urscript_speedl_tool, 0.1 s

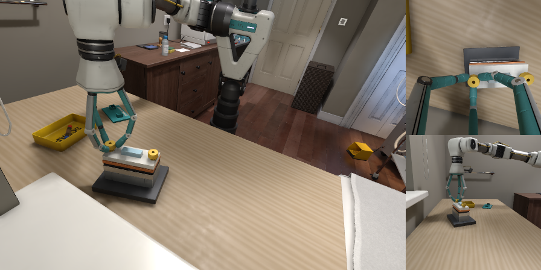R -180 322 397, 0 100 0, 76 0 -64, 18, tips 0 -15 199, 14 8 199, -14 7 199. Base. Camera 1214, 8 55 83, 99 -14 0

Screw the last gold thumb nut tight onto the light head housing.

speedl(in_tool([-0.003, 0.001, 0.000, 0.01, -0.01, 2.03]), a=5)
rq_move(250)
set_thumb([0.000, 0.000, 0.000])
set_index([0.000, 0.000, 0.000])
set_middle([0.000, 0.000, 0.000])
set_base([0.000, 0.000, 0.00])
